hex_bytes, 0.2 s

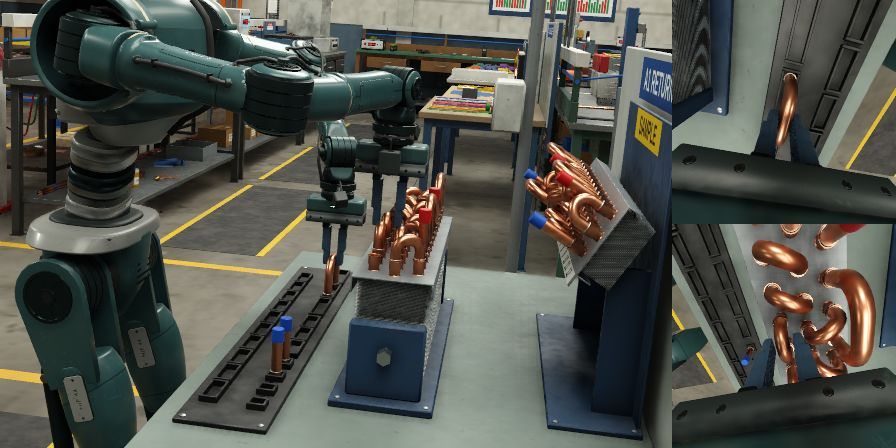R 102 313 1505, 0 100 1, 99 1 -17, 23. L 24 465 1830, 0 100 0, -99 0 17, 15. Base. Camera 536, 1 21 98, 100 -6 0

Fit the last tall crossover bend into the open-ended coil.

7F07F2766800800800B9C80B7F2759800800800FF9800800800
